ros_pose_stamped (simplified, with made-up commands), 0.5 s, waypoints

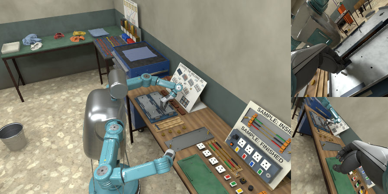R 391 -437 192, 15 21 -97, 55 79 26, 22, tips 15 29 124, 22 65 125, 4 65 125. L 504 233 46, -16 -6 -99, 94 28 -17, 0, tips 15 -39 125, 21 -52 126, 4 -52 125. Base. Camera 173 -1203 1198, 10 81 -57, 99 -15 -4
right_pose: {position: {x: 0.3912, y: -0.4368, z: 0.1916}, orientation: {x: 0.296, y: 0.946, z: 0.125, w: 0.041}}
right_gripper: {position: 0.0217}
right_thumb: {thumb_x: 0.0149, thumb_y: 0.0287, thumb_z: 0.1240}
right_index: {index_x: 0.0216, index_y: 0.0655, index_z: 0.1254}
right_middle: {middle_x: 0.0041, middle_y: 0.0652, middle_z: 0.1254}
left_pose: {position: {x: 0.5041, y: 0.2331, z: 0.0457}, orientation: {x: -0.595, y: -0.799, z: 0.071, w: 0.048}}
left_gripper: {position: 0.0000}
left_thumb: {thumb_x: 0.0146, thumb_y: -0.0389, thumb_z: 0.1245}
left_index: {index_x: 0.0211, index_y: -0.0524, index_z: 0.1258}
left_middle: {middle_x: 0.0039, middle_y: -0.0521, middle_z: 0.1253}
base: {forward: 0.0000, left: 0.0000, turn_left: 0.000}

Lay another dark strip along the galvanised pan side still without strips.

right_pose: {position: {x: 0.3914, y: -0.4367, z: 0.1917}, orientation: {x: 0.296, y: 0.946, z: 0.125, w: 0.041}}
right_gripper: {position: 0.0229}
right_thumb: {thumb_x: 0.0147, thumb_y: 0.0287, thumb_z: 0.1240}
right_index: {index_x: 0.0218, index_y: 0.0646, index_z: 0.1256}
right_middle: {middle_x: 0.0040, middle_y: 0.0654, middle_z: 0.1254}
left_pose: {position: {x: 0.5039, y: 0.2333, z: 0.0429}, orientation: {x: -0.595, y: -0.799, z: 0.071, w: 0.048}}
left_gripper: {position: 0.0243}
left_thumb: {thumb_x: 0.0147, thumb_y: -0.0258, thumb_z: 0.1238}
left_index: {index_x: 0.0210, index_y: -0.0660, index_z: 0.1244}
left_middle: {middle_x: 0.0041, middle_y: -0.0668, middle_z: 0.1252}
base: {forward: 0.0000, left: 0.0001, turn_left: 0.000}
